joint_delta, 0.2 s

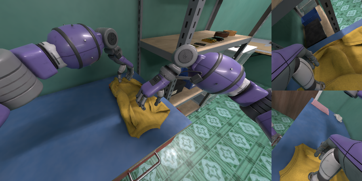R joints 91 56 -46 116 103 -83 -39, 432 -145 883, 0 0 -100, -5 100 0, 45, tips 15 17 124, 21 76 125, 4 77 126, -13 77 122. L joints 129 6 -89 56 96 -69 -14, 629 -66 902, -5 20 -98, -45 87 20, 44, tips 15 -17 125, 21 -77 125, 4 -77 126, -12 -77 122. Torso joints 303. Base. Head -14 41. Camera 200 -21 1192, 73 -19 -66, -25 -97 0

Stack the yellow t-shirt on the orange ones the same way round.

R498502501500502501497499t500500500i500500500m500499500r500499500 L500498500497500500499501t500500500i500500500m500501500r500500500 B500498500 E500500
